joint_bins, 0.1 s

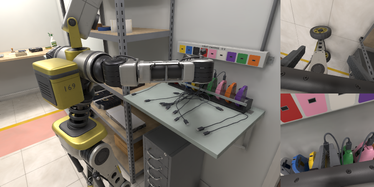R joints 91 57 -100 94 -154 50 80, 652 -340 1088, 88 -18 -43, -20 -98 0, 12. L joints 23 40 -109 46 -42 27 -133, 145 336 523, -23 -31 -92, 96 -24 -16, 110. Torso joints 467. Base. Camera -333 -665 1408, 68 59 -43, 64 -77 -3

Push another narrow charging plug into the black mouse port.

128 128 128 128 128 128 128 0 128 128 128 128 128 128 128 255 128 128 128 128
